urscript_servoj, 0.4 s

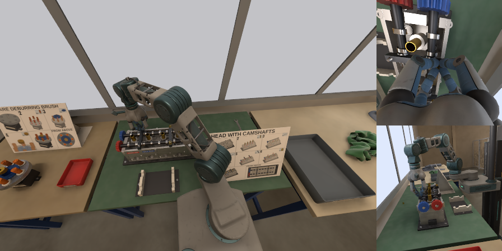R joints -14 -34 35 72 0 74 86, 531 384 174, 0 0 -100, 79 -61 0, 6, tips 0 -14 157, 13 0 157, 0 12 157, -13 0 156. Torso joints 574. Base. Head -6 49. Camera 18 155 744, 66 -7 -75, -10 -99 0
servoj([-0.2414, -0.5967, 0.6027, 1.2529, -0.0007, 1.2870, 1.4994])
rq_move(245)
set_thumb([0.000, -0.014, 0.157])
set_index([0.013, 0.000, 0.157])
set_middle([0.000, 0.012, 0.157])
set_ring([-0.013, 0.000, 0.156])
set_torso([0.574])
set_base([0.000, 0.000, 0.0000])
set_head([-0.1015, 0.8499])

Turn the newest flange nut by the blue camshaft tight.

servoj([-0.3438, -0.4642, 0.5637, 1.3149, -0.0005, 1.2647, 2.3726])
rq_move(255)
set_thumb([0.000, 0.010, 0.141])
set_index([-0.021, -0.001, 0.130])
set_middle([0.000, -0.022, 0.130])
set_ring([0.020, -0.001, 0.131])
set_base([0.000, 0.000, 0.0005])
set_head([-0.1042, 0.8500])
